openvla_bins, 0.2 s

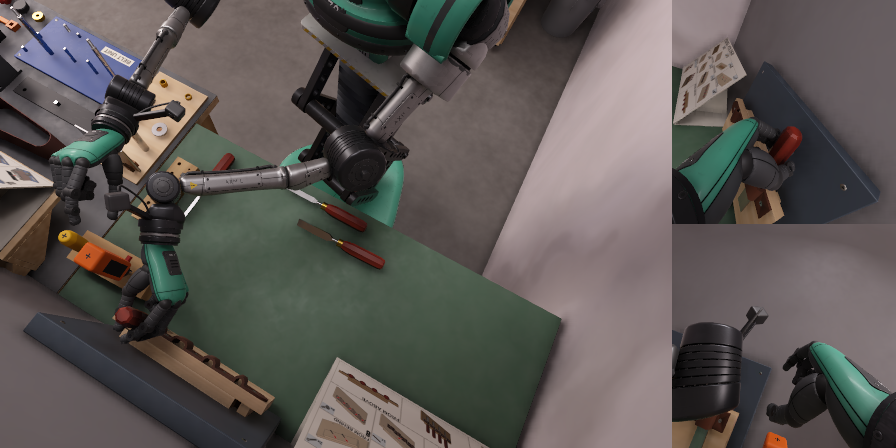R -374 -16 614, -4 99 13, -22 12 -97, 37, tips 15 12 124, 15 82 125, 6 44 74, -10 40 66, -22 39 60. L -322 160 608, -64 77 5, -75 -64 18, 5, tips 17 -38 123, 24 -60 126, 7 -56 124, -10 -41 61, -22 -40 55. Base. Camera 1732, 4 -33 -94

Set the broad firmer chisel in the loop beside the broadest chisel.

128 128 128 128 128 128 96 128 128 128 128 128 128 128 128 128 128 128 128 128 128 128 128 128 128 128 128 128 97 128 140 128 127 119 128 128 118 128 128 128 130 128 128 130 128 128 128
